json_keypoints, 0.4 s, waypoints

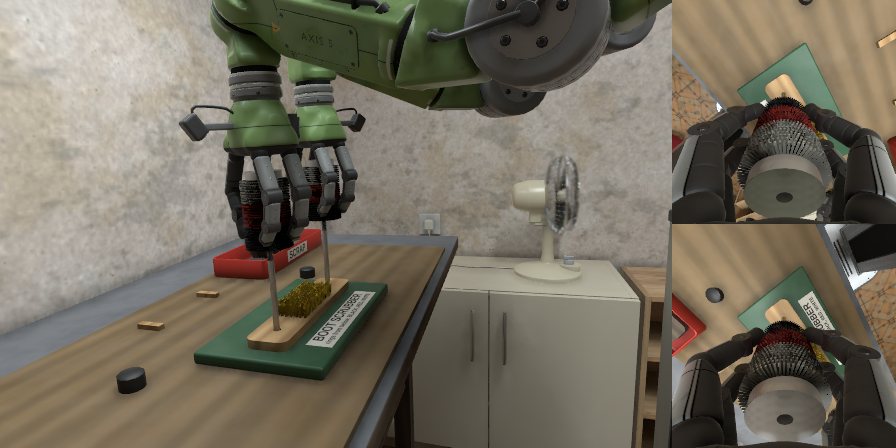R 419 -54 169, -1 0 -100, -83 56 1, 40, tips 19 -28 146, 18 28 146, -18 28 146, -18 -27 146. L 418 126 166, 0 0 -100, 83 -56 0, 40, tips 19 28 146, 18 -28 146, -18 -28 146, -18 28 146. Base. Camera 151 604 267, 34 -92 -18, -94 -34 -6
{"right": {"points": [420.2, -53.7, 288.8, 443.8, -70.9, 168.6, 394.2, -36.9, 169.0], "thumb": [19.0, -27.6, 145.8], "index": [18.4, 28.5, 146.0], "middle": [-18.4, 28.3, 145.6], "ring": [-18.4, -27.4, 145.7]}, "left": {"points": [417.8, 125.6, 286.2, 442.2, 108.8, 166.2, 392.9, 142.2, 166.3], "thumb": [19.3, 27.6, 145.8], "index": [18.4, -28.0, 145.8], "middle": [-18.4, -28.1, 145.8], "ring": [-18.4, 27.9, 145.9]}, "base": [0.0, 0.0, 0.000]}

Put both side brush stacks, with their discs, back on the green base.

{"right": {"points": [419.5, -54.0, 282.9, 437.3, -67.0, 162.7, 399.7, -41.3, 163.0], "thumb": [18.3, -7.1, 138.5], "index": [19.4, -2.5, 134.0], "middle": [-17.4, -1.6, 134.6], "ring": [-17.4, 0.6, 135.7]}, "left": {"points": [418.0, 126.3, 281.3, 436.4, 113.7, 161.3, 399.3, 138.7, 161.3], "thumb": [18.7, 6.0, 138.2], "index": [18.4, 2.9, 134.2], "middle": [-18.4, 2.6, 134.4], "ring": [-18.4, -3.0, 134.3]}, "base": [0.1, 0.0, 0.000]}
